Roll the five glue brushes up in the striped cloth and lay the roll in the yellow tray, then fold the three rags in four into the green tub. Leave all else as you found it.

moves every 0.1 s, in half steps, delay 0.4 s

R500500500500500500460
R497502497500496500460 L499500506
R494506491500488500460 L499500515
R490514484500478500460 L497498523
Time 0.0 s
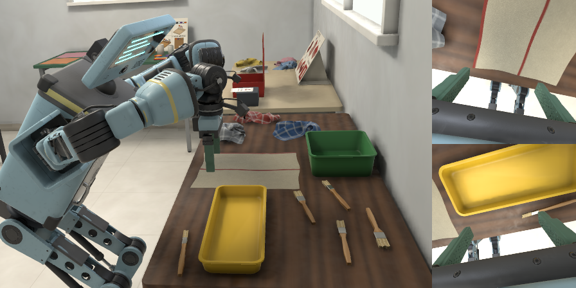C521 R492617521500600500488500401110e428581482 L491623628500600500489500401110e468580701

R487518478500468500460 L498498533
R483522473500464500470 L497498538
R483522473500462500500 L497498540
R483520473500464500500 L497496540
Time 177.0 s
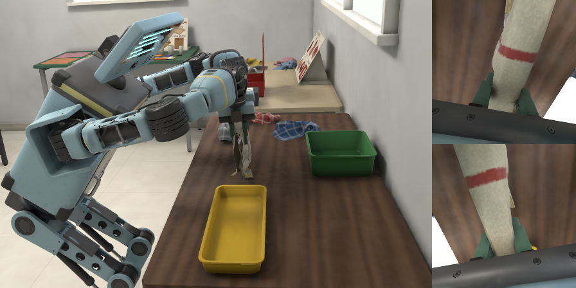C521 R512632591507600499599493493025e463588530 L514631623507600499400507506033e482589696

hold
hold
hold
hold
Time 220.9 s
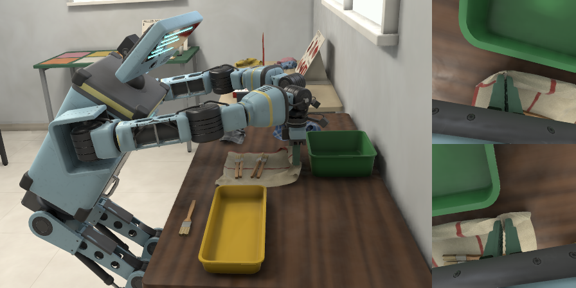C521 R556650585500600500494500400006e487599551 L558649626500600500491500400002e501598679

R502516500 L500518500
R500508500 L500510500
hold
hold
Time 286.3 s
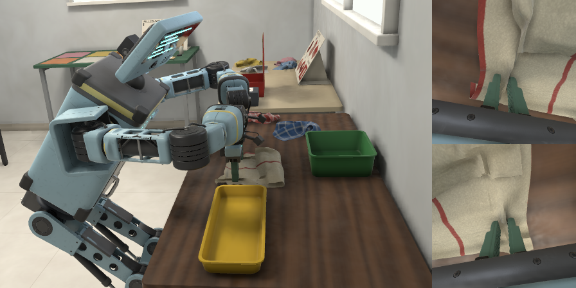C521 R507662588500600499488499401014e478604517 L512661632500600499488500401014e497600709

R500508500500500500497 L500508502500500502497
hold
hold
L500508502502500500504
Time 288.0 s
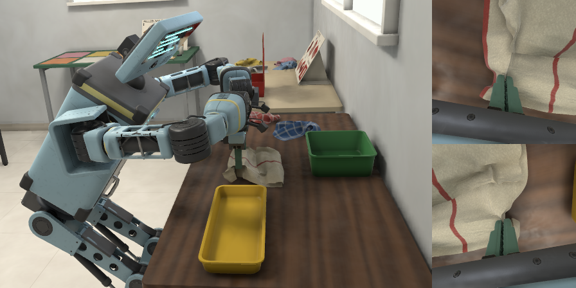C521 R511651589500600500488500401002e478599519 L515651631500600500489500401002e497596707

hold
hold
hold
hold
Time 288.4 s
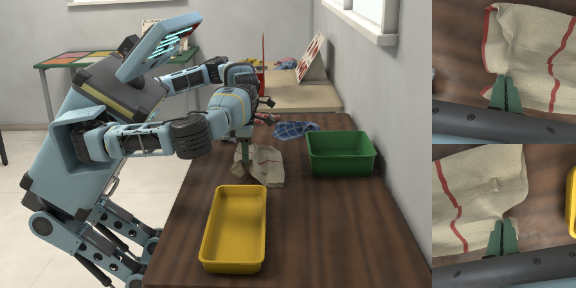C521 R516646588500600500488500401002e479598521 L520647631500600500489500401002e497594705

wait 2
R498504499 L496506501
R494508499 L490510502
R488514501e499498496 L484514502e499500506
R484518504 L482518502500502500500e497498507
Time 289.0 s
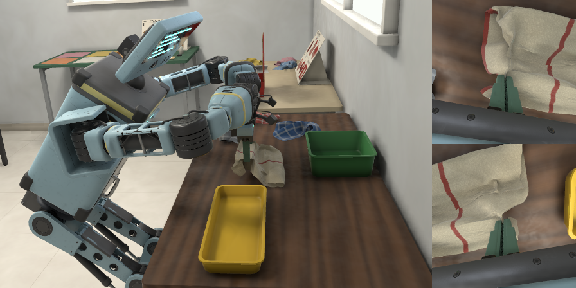C521 R517646588500600500488500401002e479597521 L521646631500600500489500401002e497594705

R486520503 L484522502
R492524502 L490524500
R502524500 L502526500
R510522498 L514524499
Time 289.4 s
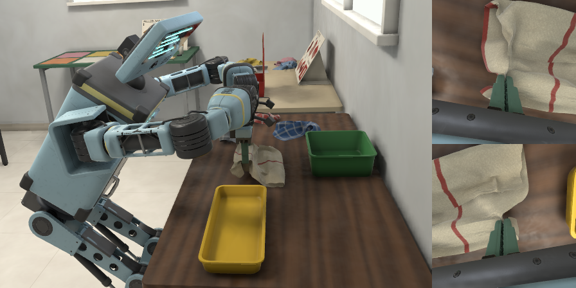C521 R515647588500600500488500401002e479598521 L519648631500600500489500401002e497594705

R516520496 L520518497
R520518497 L522514499
R524514496 L524514498
R522514497 L524512498
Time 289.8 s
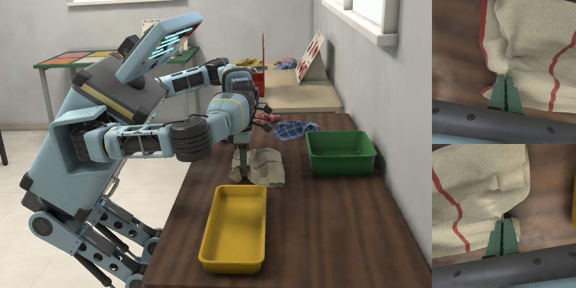C521 R514652589500600500488500401002e479600520 L518653631500600500488500401002e497596706

R518512498 L520510497
R514508499 L514506499
hold
L502500500
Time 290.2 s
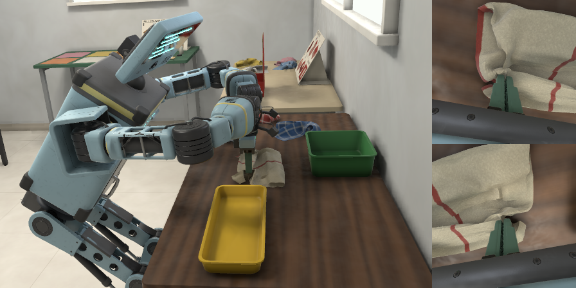C521 R519656588500600500488500401002e480602521 L523657630500600500488500401002e498599704

hold
hold
R500500500500500500532 L500500500500500500532
hold
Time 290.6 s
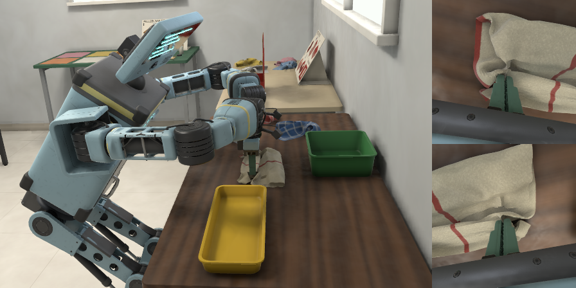C521 R521657588500600500488500401002e480603523 L525658630500600500488500401002e499600703

hold
hold
hold
hold
hold
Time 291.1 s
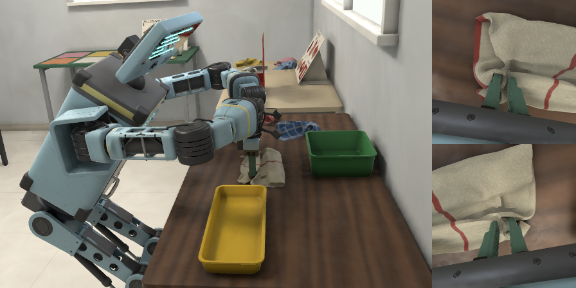C521 R521657588500600500488500401025e480603522 L525658630500600500488500401020e499600703

hold
R500488500 L500488500
R500476498 L498474500
R494462499 L495460503
R487454497e495474497 L489452507
R472458496e488472484 L476456510500498500500
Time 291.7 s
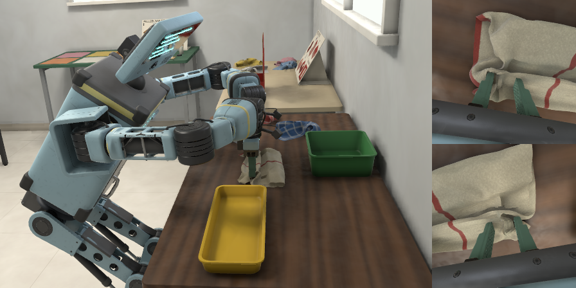C521 R521657588500600500488500401034e480603522 L525658630500600500488500401034e499600703

R458468496e487478480 L464466515
R459482493 L466482514
R470486495 L476488510
R485494497 L487494505e495486505
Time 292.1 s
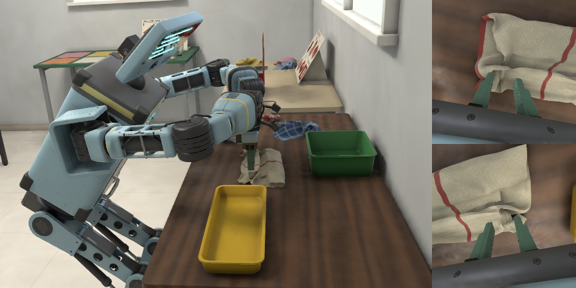C521 R520650587500600500488500401034e480599522 L524650631500600500488500401034e498596704

R496498499500500502500 Le497488503
hold
hold
R499512496500500500508 L496510507500500500510
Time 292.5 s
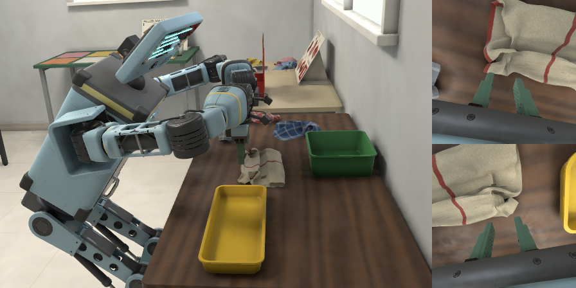C521 R512645586500600500488500401034e477596518 L517645633500600500489500401034e496593708

R500520490 L492518516
R498532484 L490530525500502500500
R498542482 L488540529
R499552486 L491548525
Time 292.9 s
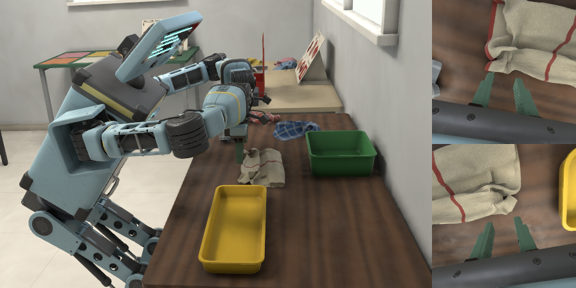C521 R511644586500600500488500401034e477596518 L517645634500600500489500401034e496592708

R500554492 L495550515
R501544496 L497544507
R500530498 L499532502
R500516498 L500516500
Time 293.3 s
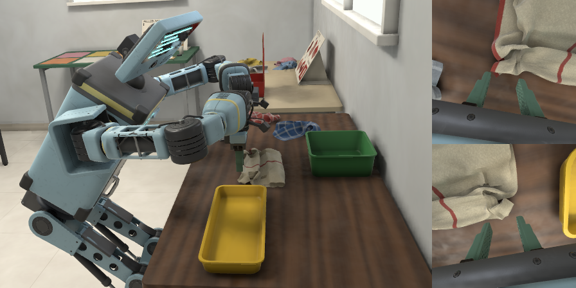C521 R511651583500600500488500401042e476599515 L515651638500600500488500401044e494595713

hold
R500500500
hold
hold
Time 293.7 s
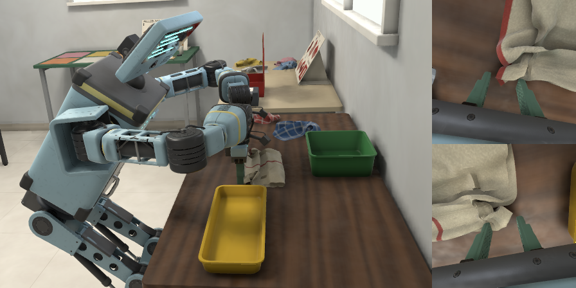C521 R511660582500600500488500401042e476605514 L514660640500600500488500401044e494600715

R500502500 L500502500
R500504500 L500506500
R500506500 L500506500
R500506500 L500506500
R500506500 L500506500
R500508500 L500506500
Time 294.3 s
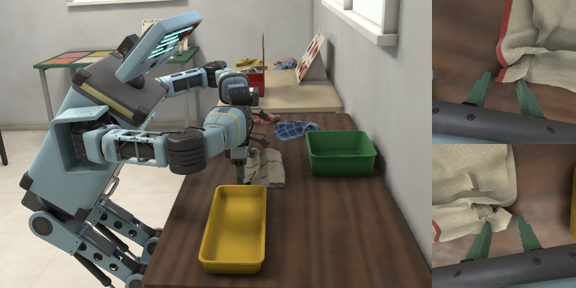C521 R511661582500600500488500401042e476605513 L514661640500600500488500401044e494601715

hold
hold
R500506500498500500493 L500506500500500502493
hold
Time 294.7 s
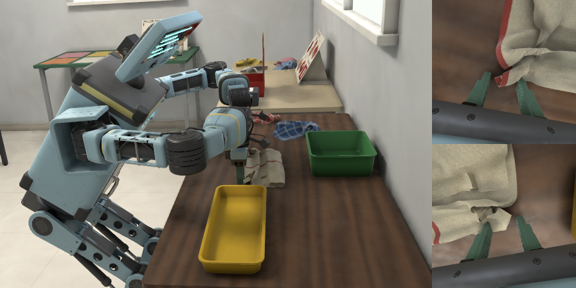C521 R511662582500600500488500401042e476606513 L514661640500600500488500401044e494601715

R500506500498500500493
hold
R500506498500500502493 L500506500502500500493
hold
R501508496498500500493 L500506502502500501493
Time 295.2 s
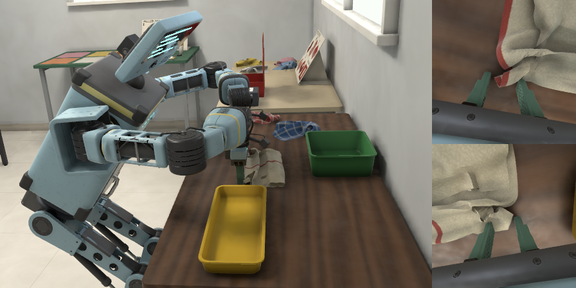C521 R511662582500600500488500401029e476606514 L514661640500600499488499401044e494601716

hold
R499506496498500500494 L501504504502500501493
L501506504
R500506498498500500497 L501506504502500500493
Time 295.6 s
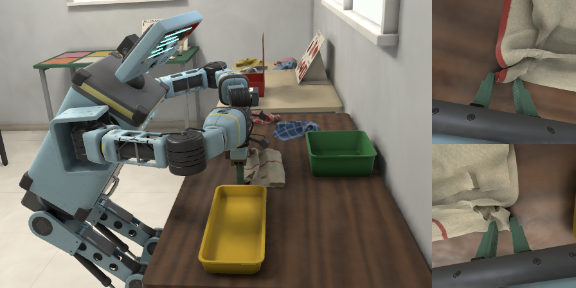C521 R511662582500600501488501401016e476606513 L514661640500600499488499401026e494601715

hold
R501506498499500502497 L501506504502500500496
hold
R501506498498500500500 L501506504500498502497
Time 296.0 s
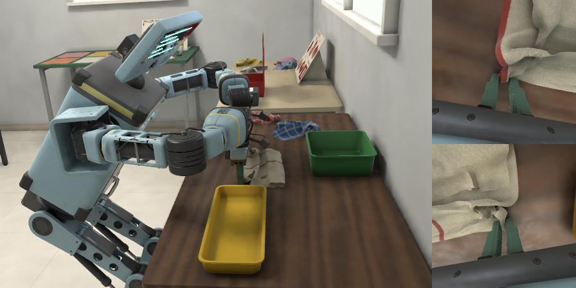C521 R511662582500600501489501401004e476606513 L514661640500600500488500401013e494601715

hold
R500508498
R499506496498500500504
hold
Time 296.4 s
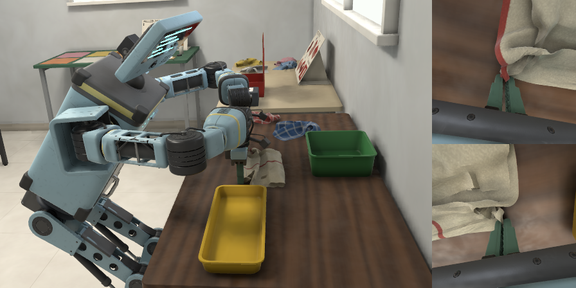C521 R511662582500600501489501401002e476606514 L514661640501600499487499401000e494601715

hold
R501508498
hold
hold
R500506498
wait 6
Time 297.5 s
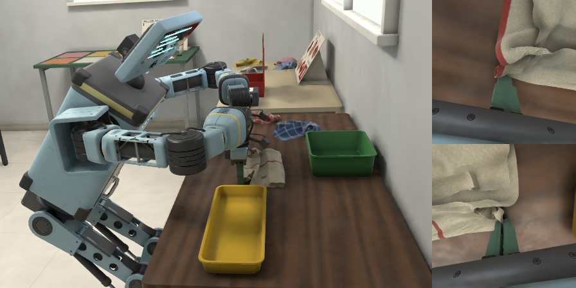C521 R511662582500600500489500401002e476606514 L514661640500600499488499401000e494602716

hold
R501508498
hold
hold
R501506498
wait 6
R500508498
hold
R501506498
hold
hold
hold
hold
hold
R500508498
hold
hold
R501506498
hold
hold
hold
hold
hold
L504480499504500499540
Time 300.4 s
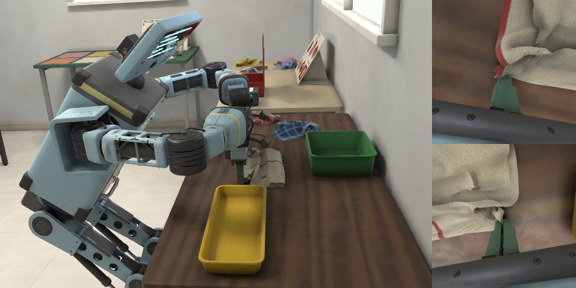C521 R511662582500600500489500401002e476606514 L514661640500600499488499401000e494602716

L508460498
L511448493
R500508498 L513454493
L509470494
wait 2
